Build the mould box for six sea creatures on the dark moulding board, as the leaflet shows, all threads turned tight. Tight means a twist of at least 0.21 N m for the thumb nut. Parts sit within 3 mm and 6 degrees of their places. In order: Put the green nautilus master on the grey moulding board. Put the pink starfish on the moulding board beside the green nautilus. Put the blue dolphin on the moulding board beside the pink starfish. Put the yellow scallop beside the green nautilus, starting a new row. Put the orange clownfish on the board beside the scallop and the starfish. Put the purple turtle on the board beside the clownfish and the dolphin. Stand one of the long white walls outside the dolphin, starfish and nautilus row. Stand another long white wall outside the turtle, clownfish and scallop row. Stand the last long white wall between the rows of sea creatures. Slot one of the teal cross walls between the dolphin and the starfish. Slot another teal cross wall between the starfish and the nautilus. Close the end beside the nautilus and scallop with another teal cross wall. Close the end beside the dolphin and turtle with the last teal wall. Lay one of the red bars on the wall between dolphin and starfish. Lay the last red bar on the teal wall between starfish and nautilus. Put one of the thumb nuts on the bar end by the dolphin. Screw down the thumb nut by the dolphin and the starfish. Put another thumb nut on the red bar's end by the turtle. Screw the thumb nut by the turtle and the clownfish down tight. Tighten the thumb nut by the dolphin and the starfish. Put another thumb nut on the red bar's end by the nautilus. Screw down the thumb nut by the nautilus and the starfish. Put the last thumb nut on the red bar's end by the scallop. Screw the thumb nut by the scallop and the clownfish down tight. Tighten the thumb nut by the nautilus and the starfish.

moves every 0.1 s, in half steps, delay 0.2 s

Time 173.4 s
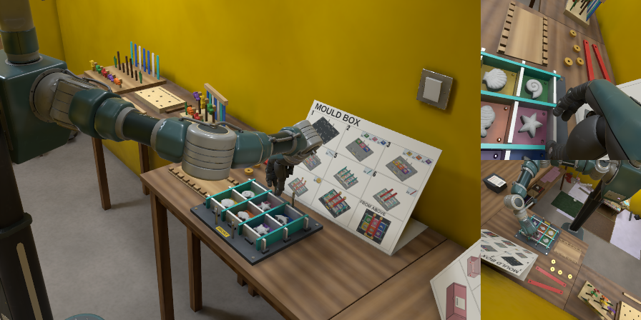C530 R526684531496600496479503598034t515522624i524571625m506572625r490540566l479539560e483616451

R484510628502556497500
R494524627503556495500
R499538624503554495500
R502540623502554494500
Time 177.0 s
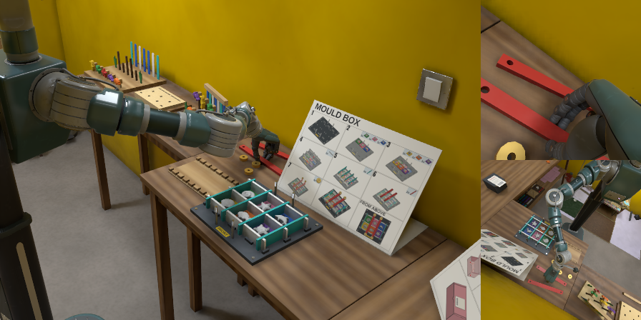C530 R523707608502600503581497559019t514523625i524557626m507557627r490540566l479539560e487638513

Rt503526492i498491495m499489495
Rt503527492i498490496r500500497l501500497
Ri498489496m499488495r500500497l501501497
Rr500500497
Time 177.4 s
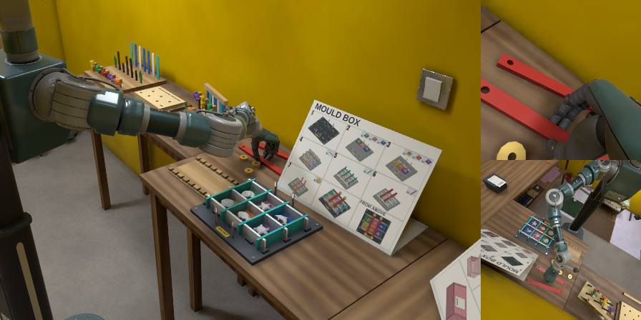C530 R523707608501600503581497559017t514525624i524557625m506557625r490540564l479539558e487638513

Rr500500497l500500498
Rr500500497l500500498
hold
R495494497r500501497l500501498
R493476493498498499500
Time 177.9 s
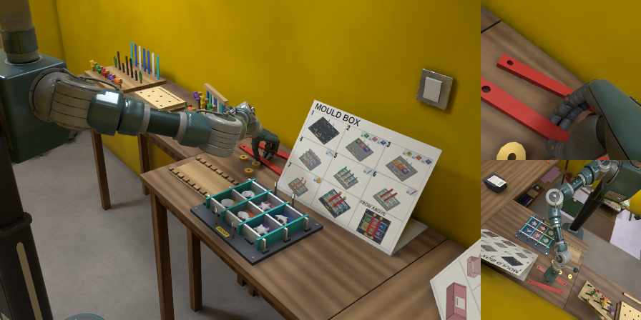C530 R523707608502600503581497559016t514525624i524557625m505556625r490540560l479539555e487638513

R481450482501490498500
R463424459501480498500r499501499l500501498e526460435
R443414438500470500500e527452412
R433414429499464502500e521452403
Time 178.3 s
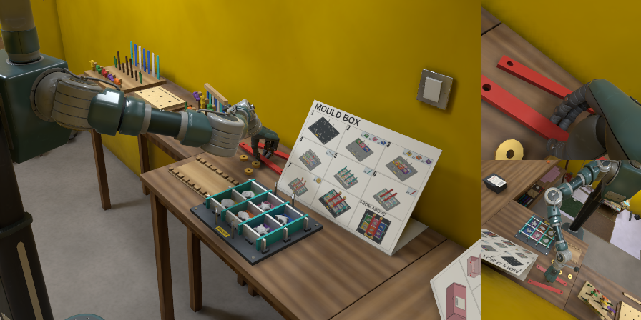C530 R522704607502600503580497561016t514525624i524557625m505557626r490541557l479540553e488636510

R431422420499460502500t502525492r500501499e513454397
R438430411497454501500
R458448395497448501500
R485468385499442502500
